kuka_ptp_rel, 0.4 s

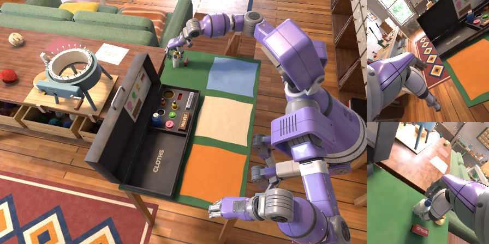R joints 126 54 -88 75 -107 58 -151, 684 -343 67, 0 0 -100, 100 -5 0, 46, tips 15 17 125, 24 77 125, 6 77 125, -10 40 66. L joints -15 67 96 118 93 -97 4, 325 482 208, 0 0 -100, -100 0 0, 96, tips 15 12 123, 21 -106 124, 4 -106 125, -13 -107 122. Torso joints 271. Base. Camera 401 717 1096, 13 -53 -84, -98 -18 -4

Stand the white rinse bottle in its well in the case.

R: PTP_REL {A1 -1.02, A2 -0.50, A3 -0.29, A4 -0.69, A5 -0.38, A6 -0.76, A7 0.04}
